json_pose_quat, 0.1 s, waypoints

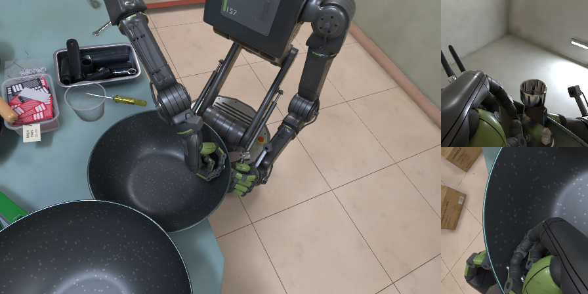R 474 165 81, -43 77 -48, 77 3 -63, 0, tips 17 40 105, 19 51 108, 7 44 67, -10 42 59, -22 40 54. L 472 172 82, 45 -74 49, -50 -67 -55, 0, tips 18 -35 106, 19 -56 107, 6 -45 64, -10 -42 57, -22 -42 52. Camera 849 244 750, -53 -15 -83, -48 86 16
{"right": {"position": [0.474, 0.165, 0.081], "rotation": [0.505, -0.694, -0.510, -0.064], "gripper": 0.000, "thumb": [0.017, 0.040, 0.105], "index": [0.019, 0.051, 0.108], "middle": [0.007, 0.044, 0.067], "ring": [-0.010, 0.042, 0.059], "little": [-0.022, 0.040, 0.054]}, "left": {"position": [0.472, 0.172, 0.082], "rotation": [0.147, 0.331, -0.379, 0.852], "gripper": 0.000, "thumb": [0.018, -0.035, 0.106], "index": [0.019, -0.056, 0.107], "middle": [0.006, -0.045, 0.064], "ring": [-0.010, -0.042, 0.057], "little": [-0.022, -0.042, 0.052]}}

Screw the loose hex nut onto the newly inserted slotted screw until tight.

{"right": {"position": [0.474, 0.166, 0.081], "rotation": [0.507, -0.693, -0.509, -0.062], "thumb": [0.018, 0.041, 0.105], "index": [0.019, 0.049, 0.107], "middle": [0.007, 0.044, 0.068], "ring": [-0.011, 0.042, 0.059], "little": [-0.021, 0.040, 0.054]}, "left": {"position": [0.473, 0.173, 0.082], "rotation": [0.061, 0.291, -0.410, 0.863], "thumb": [0.018, -0.038, 0.105], "index": [0.019, -0.053, 0.105], "middle": [0.006, -0.045, 0.065], "ring": [-0.010, -0.041, 0.058]}}
